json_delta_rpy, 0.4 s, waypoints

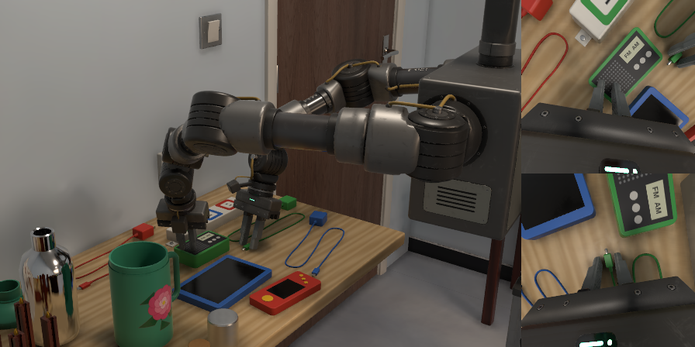R 575 30 17, 5 34 -94, 99 -15 0, 24. L 659 162 46, 12 -29 -95, -92 -39 0, 14. Base. Camera -283 1347 811, 49 -79 -36, -85 -53 0

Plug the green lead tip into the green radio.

{"right": {"position": {"x": 1.9, "y": 0.1, "z": -1.3}, "rotation": {"roll": 0.0, "pitch": 0.1, "yaw": 0.0}, "grip": 0.00}, "left": {"position": {"x": -0.3, "y": 0.8, "z": -12.1}, "rotation": {"roll": 0.2, "pitch": 0.5, "yaw": 0.1}}}
